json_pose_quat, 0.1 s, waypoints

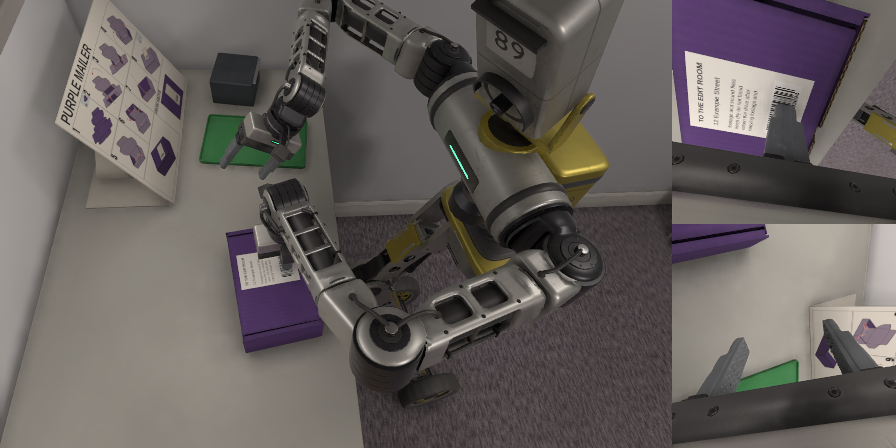R 450 -201 152, 58 -1 -82, 82 -2 58, 80. L 408 -5 81, 0 0 -100, -100 2 0, 0. Base. Camera 495 419 892, -21 -50 -84, -96 27 8
{"right": {"position": [0.450, -0.201, 0.152], "rotation": [0.214, 0.682, 0.666, 0.214], "gripper": 0.080}, "left": {"position": [0.408, -0.005, 0.081], "rotation": [0.000, -0.701, 0.714, -0.002], "gripper": 0.000}, "base": [0.000, 0.000, 0.000]}

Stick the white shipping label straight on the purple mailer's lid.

{"right": {"position": [0.451, -0.201, 0.150], "rotation": [0.216, 0.679, 0.668, 0.215]}, "left": {"position": [0.408, -0.005, 0.075], "rotation": [-0.006, -0.702, 0.712, -0.006]}}
